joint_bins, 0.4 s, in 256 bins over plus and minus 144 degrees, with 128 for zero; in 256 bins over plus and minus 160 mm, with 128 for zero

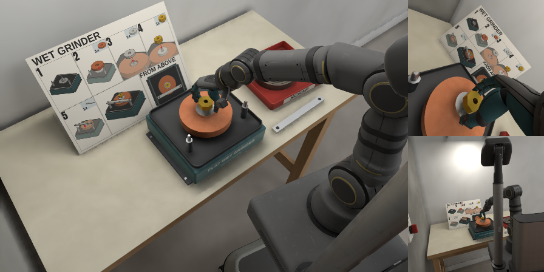R joints -9 2 15 122 2 21 -3, 439 185 153, -2 -1 -100, 90 43 -2, 50, tips 13 8 105, 20 71 105, 5 71 105. Torso joints 503. Base. Camera -126 464 881, 52 -25 -81, -42 -91 2

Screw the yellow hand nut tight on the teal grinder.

136 134 129 121 152 144 78 160 128 128 128 128 128 128 128 128 128 128 128 128 128
